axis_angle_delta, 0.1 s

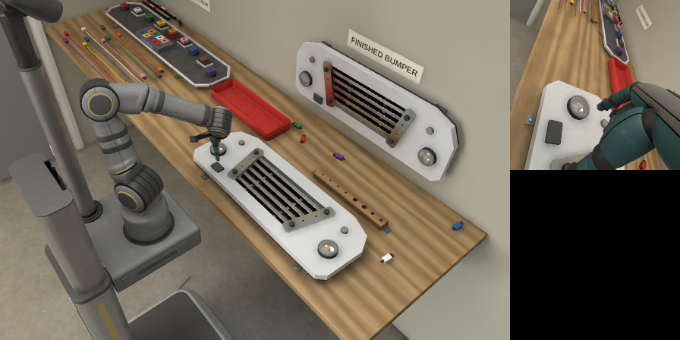R 352 65 194, 0 0 -100, 50 87 0, 60, tips 13 -10 103, 13 89 104, 5 36 62. Base. Camera -222 -863 1162, 44 56 -70, 79 -62 0

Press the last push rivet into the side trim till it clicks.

position: -0.6 0.0 0.9; rotation: 0.66 0.65 0.38 0.4; gripper: 6.0; thumb: 0.0 0.0 0.1; index: 0.0 0.0 0.0; middle: 0.0 0.0 0.0
base: 0.0 0.0 0.0
